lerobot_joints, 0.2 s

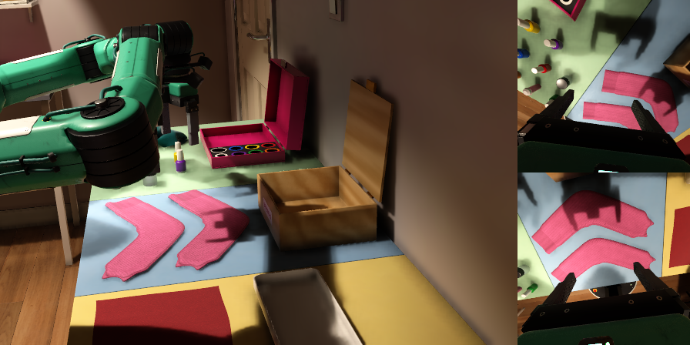R joints 97 19 -79 103 -80 101 -94, 501 2 943, 0 0 -100, 0 -100 0, 110. L joints 94 44 -79 105 96 -103 89, 561 209 926, 0 1 -100, 46 -89 -1, 110. Torso joints 469. Base. Camera 511 -1191 1312, 15 93 -33, 98 -17 -4
{"right_j1.pos": 97.1, "right_j2.pos": 18.8, "right_j3.pos": -79.5, "right_j4.pos": 103.3, "right_j5.pos": -80.5, "right_j6.pos": 100.9, "right_j7.pos": -94.0, "right_grip.pos": 100, "left_j1.pos": 94.2, "left_j2.pos": 44.2, "left_j3.pos": -79.1, "left_j4.pos": 105.1, "left_j5.pos": 96.4, "left_j6.pos": -102.8, "left_j7.pos": 88.9, "left_grip.pos": 100, "t1.pos": 468.9, "forward.pos": 0.0, "left.pos": 0.0, "turn_left.pos": 0.0}

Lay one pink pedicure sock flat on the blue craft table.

{"right_j1.pos": 96.8, "right_j2.pos": 19.9, "right_j3.pos": -79.7, "right_j4.pos": 103.7, "right_j5.pos": -80.7, "right_j6.pos": 100.8, "right_j7.pos": -92.8, "right_grip.pos": 90, "left_j1.pos": 93.1, "left_j2.pos": 44.4, "left_j3.pos": -79.5, "left_j4.pos": 105.4, "left_j5.pos": 95.6, "left_j6.pos": -101.9, "left_j7.pos": 88.9, "left_grip.pos": 80, "t1.pos": 468.8, "forward.pos": -0.1, "left.pos": -0.3, "turn_left.pos": 0.0}
